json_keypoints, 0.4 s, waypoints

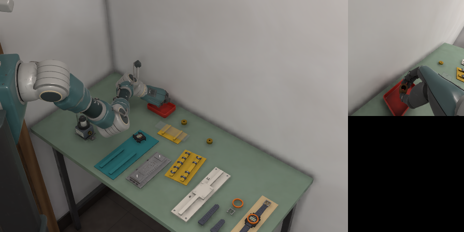R 575 -479 866, 50 -14 -86, -28 -96 -1, 17, tips 14 31 124, 24 63 125, 6 63 124, -10 43 56, -22 42 51. Base. Camera -1029 -466 2241, 73 -3 -68, -6 -100 -2
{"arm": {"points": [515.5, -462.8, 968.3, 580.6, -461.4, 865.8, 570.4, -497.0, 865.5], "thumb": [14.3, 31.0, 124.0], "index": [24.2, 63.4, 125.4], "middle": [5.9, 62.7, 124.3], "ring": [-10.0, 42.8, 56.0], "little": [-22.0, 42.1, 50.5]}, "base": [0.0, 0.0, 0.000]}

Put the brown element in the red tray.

{"arm": {"points": [518.8, -469.4, 941.2, 578.2, -470.3, 836.4, 572.1, -491.6, 835.5], "thumb": [16.1, 41.9, 121.2], "index": [22.8, 55.2, 122.8], "middle": [5.6, 59.1, 123.3], "ring": [-10.1, 43.0, 55.9], "little": [-21.5, 41.7, 50.8]}, "base": [-0.1, 0.0, 0.000]}
